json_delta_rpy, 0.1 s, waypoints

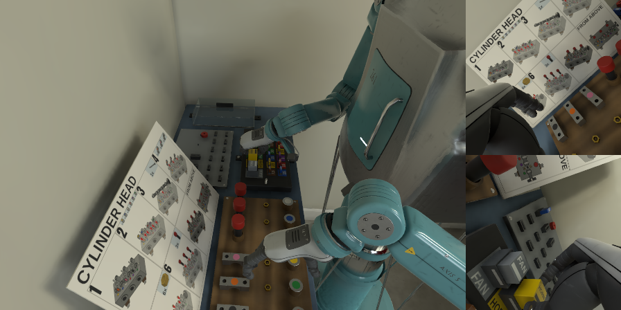R 369 -166 63, 0 -49 -87, 100 2 -1, 14, tips 16 26 124, 15 65 126, 7 45 63. L 306 274 147, -3 0 -100, -100 0 3, 96, tips 15 12 123, 21 -106 124, 4 -106 125. Base. Camera 374 547 647, 6 -76 -64, -100 -8 0

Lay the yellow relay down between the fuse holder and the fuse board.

{"right": {"position": {"x": 5.0, "y": 0.4, "z": 10.0}, "rotation": {"roll": 0.0, "pitch": -0.1, "yaw": 0.0}, "grip": 0.18, "thumb": {"thumb_x": -0.1, "thumb_y": -2.7, "thumb_z": 0.1}, "index": {"index_x": -0.1, "index_y": 2.8, "index_z": 0.1}, "middle": {"middle_x": -0.1, "middle_y": -1.0, "middle_z": 1.2}}, "left": {"position": {"x": 0.3, "y": -0.1, "z": 0.0}, "rotation": {"roll": -0.2, "pitch": -0.4, "yaw": 0.0}}, "base": {"forward": -0.2, "left": -0.7, "turn_left": 0.0}}
